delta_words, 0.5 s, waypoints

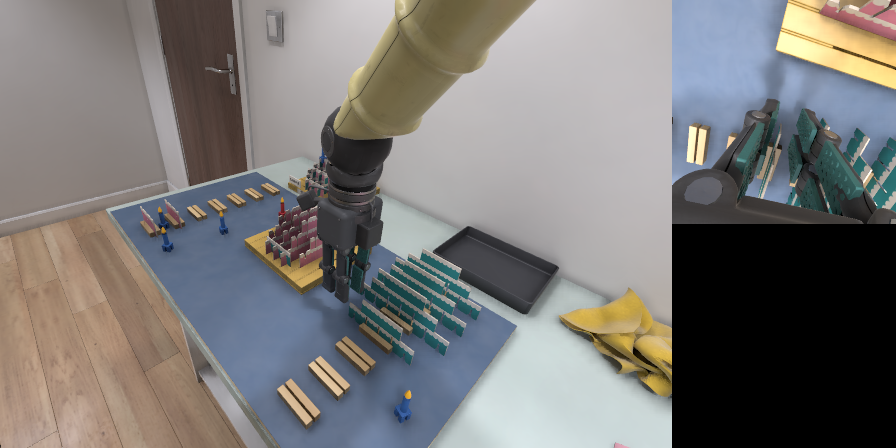R 32 355 397, 0 100 0, 72 1 69, 22. Camera 1229, 3 53 85, 100 -6 0

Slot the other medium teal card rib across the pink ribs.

R down 35 tipaway 0
